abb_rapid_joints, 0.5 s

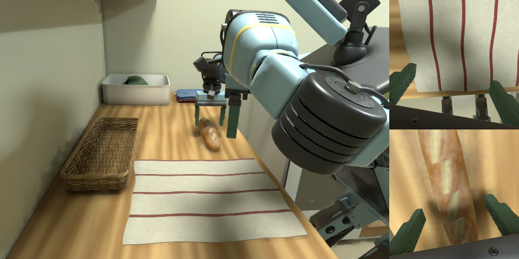R joints 108 79 -70 128 90 -96 -43, 397 -366 62, 0 -1 -100, 100 2 0, 86. L joints 134 19 -73 106 105 -107 74, 424 39 211, 1 0 -100, -28 -96 0, 104. Torso joints 303. Base. Camera 596 616 429, -13 -92 -37, -99 12 5
T_ROB_R: MoveAbsJ [107.8,79.0,-69.9,127.8,90.2,-95.6,-43.0], vmax, fine, tool0;
T_ROB_R: g_MoveTo 86.0;
T_ROB_L: MoveAbsJ [133.9,18.8,-72.6,105.9,105.2,-106.8,74.4], vmax, fine, tool0;
T_ROB_L: g_MoveTo 104.0;
Set_torso [302.8];
Set_base [0.0,0.0,0.0];

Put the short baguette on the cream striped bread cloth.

T_ROB_R: MoveAbsJ [102.7,79.2,-73.8,127.2,84.1,-89.1,-43.7], vmax, fine, tool0;
T_ROB_R: g_MoveTo 56.9;
T_ROB_L: MoveAbsJ [138.1,30.1,-80.4,115.2,108.6,-99.6,49.8], vmax, fine, tool0;
Set_torso [303.8];
